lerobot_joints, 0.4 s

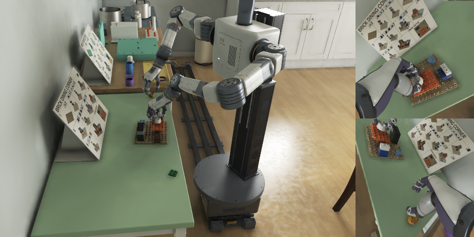R joints 85 98 -120 136 35 -37 50, 360 -338 74, 0 2 -100, 97 22 0, 52, tips 15 13 124, 24 81 125, 6 80 125, -10 40 66, -21 39 60. L joints 83 20 -105 108 42 -61 76, 493 -54 91, -2 -2 -100, -88 48 0, 24, tips 15 -25 125, 23 -63 126, 6 -64 125, -10 -43 56, -22 -42 51. Torso joints 650. Base. Camera 1144 1085 918, -47 -70 -53, -84 55 3
{"right_j1.pos": 85.5, "right_j2.pos": 98.0, "right_j3.pos": -119.5, "right_j4.pos": 136.2, "right_j5.pos": 35.3, "right_j6.pos": -37.1, "right_j7.pos": 49.6, "right_grip.pos": 55, "right_thumb_x.pos": 15.1, "right_thumb_y.pos": 13.2, "right_thumb_z.pos": 124.4, "right_index_x.pos": 23.6, "right_index_y.pos": 80.9, "right_index_z.pos": 125.2, "right_middle_x.pos": 6.2, "right_middle_y.pos": 80.3, "right_middle_z.pos": 124.9, "right_ring_x.pos": -10.0, "right_ring_y.pos": 40.2, "right_ring_z.pos": 65.9, "right_little_x.pos": -21.4, "right_little_y.pos": 39.4, "right_little_z.pos": 59.8, "left_j1.pos": 83.3, "left_j2.pos": 20.0, "left_j3.pos": -104.7, "left_j4.pos": 107.8, "left_j5.pos": 42.2, "left_j6.pos": -60.5, "left_j7.pos": 75.7, "left_grip.pos": 25, "left_thumb_x.pos": 15.1, "left_thumb_y.pos": -24.6, "left_thumb_z.pos": 124.6, "left_index_x.pos": 23.0, "left_index_y.pos": -62.9, "left_index_z.pos": 125.8, "left_middle_x.pos": 6.2, "left_middle_y.pos": -64.1, "left_middle_z.pos": 124.7, "left_ring_x.pos": -10.0, "left_ring_y.pos": -43.2, "left_ring_z.pos": 55.7, "left_little_x.pos": -22.0, "left_little_y.pos": -41.6, "left_little_z.pos": 50.6, "t1.pos": 650.1, "forward.pos": 0.0, "left.pos": 0.0, "turn_left.pos": 0.0}

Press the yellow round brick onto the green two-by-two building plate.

{"right_j1.pos": 76.7, "right_j2.pos": 105.4, "right_j3.pos": -115.7, "right_j4.pos": 127.3, "right_j5.pos": 56.7, "right_j6.pos": -21.4, "right_j7.pos": 14.7, "right_grip.pos": 55, "right_thumb_x.pos": 15.4, "right_thumb_y.pos": 13.0, "right_thumb_z.pos": 124.3, "right_index_x.pos": 23.5, "right_index_y.pos": 81.2, "right_index_z.pos": 125.6, "right_middle_x.pos": 6.1, "right_middle_y.pos": 80.6, "right_middle_z.pos": 124.9, "right_ring_x.pos": -10.1, "right_ring_y.pos": 40.2, "right_ring_z.pos": 65.9, "right_little_x.pos": -21.2, "right_little_y.pos": 39.4, "right_little_z.pos": 59.9, "left_j1.pos": 82.4, "left_j2.pos": 19.8, "left_j3.pos": -105.3, "left_j4.pos": 107.7, "left_j5.pos": 40.6, "left_j6.pos": -60.0, "left_j7.pos": 76.7, "left_grip.pos": 9, "left_thumb_x.pos": 17.4, "left_thumb_y.pos": -50.6, "left_thumb_z.pos": 116.5, "left_index_x.pos": 20.9, "left_index_y.pos": -49.2, "left_index_z.pos": 121.7, "left_middle_x.pos": 5.6, "left_middle_y.pos": -53.6, "left_middle_z.pos": 120.2, "left_ring_x.pos": -10.1, "left_ring_y.pos": -43.4, "left_ring_z.pos": 55.6, "left_little_x.pos": -21.5, "left_little_y.pos": -41.7, "left_little_z.pos": 51.0, "t1.pos": 650.4, "forward.pos": -0.1, "left.pos": 0.0, "turn_left.pos": 0.0}
